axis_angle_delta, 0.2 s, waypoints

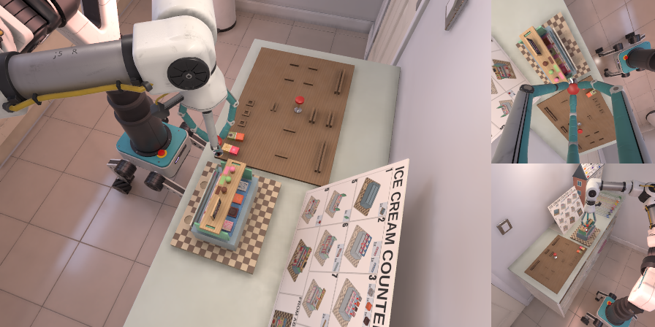R 559 -251 1074, 1 1 -100, -57 82 1, 21, tips 0 -17 199, 15 9 199, -15 9 199. Base. Camera 776 -541 1615, -22 43 -88, 92 40 -4

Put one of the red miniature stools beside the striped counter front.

position: -1.7 -6.6 -1.3; rotation: -0.73 0.68 0.01 0.4; gripper: 0.6; thumb: 0.0 0.6 -0.2; index: -0.9 -0.6 -0.3; middle: 0.9 -0.5 -0.3
base: 0.0 0.0 0.0
